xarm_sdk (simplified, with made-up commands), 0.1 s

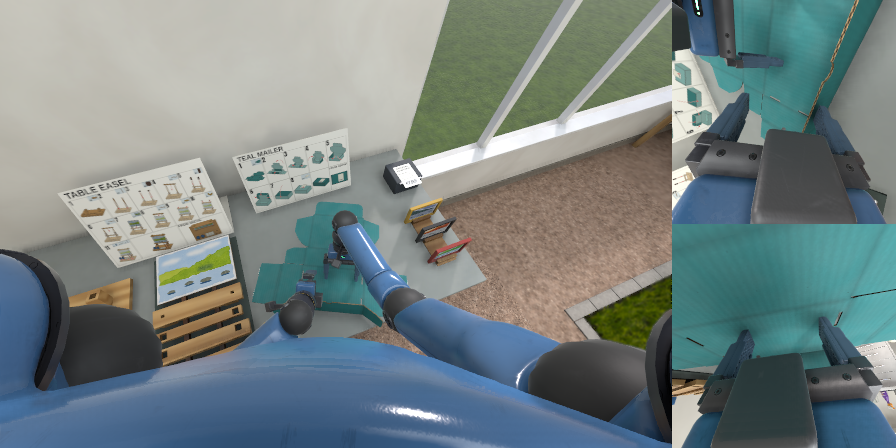R 393 6 19, -44 1 -90, -2 -100 0, 94. L 317 98 96, 53 -1 -85, -85 1 -53, 94. Base. Camera 93 4 887, 51 3 -86, 7 -100 0
right.set_servo_cartesian([393.4, 5.8, 19.4, -180.0, 25.9, -0.9])
right.set_gripper_position(849)
left.set_servo_cartesian([316.5, 98.4, 95.8, -147.8, -0.3, -90.9])
left.set_gripper_position(850)
base.move(0.0, 0.0, 0.0)

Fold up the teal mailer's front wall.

right.set_servo_cartesian([389.0, 4.5, 7.7, -179.9, 26.4, -0.3])
right.set_gripper_position(850)
left.set_servo_cartesian([297.7, 100.2, 121.7, -148.2, -1.1, -88.7])
left.set_gripper_position(723)
